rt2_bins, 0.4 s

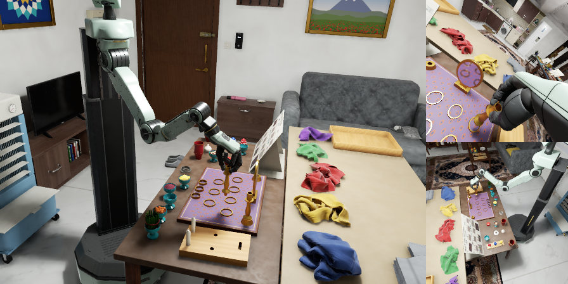R 712 279 1010, 1 0 -100, 68 73 0, 13, tips 19 39 148, 31 70 150, 8 72 150, -14 51 68. Base. Camera 1737 -414 1642, -79 47 -39, 50 87 5

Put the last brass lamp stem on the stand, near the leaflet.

0 81 189 128 128 128 132 255 128 128 128 128 128 128 128 128 128 128 128 128 128 128 128
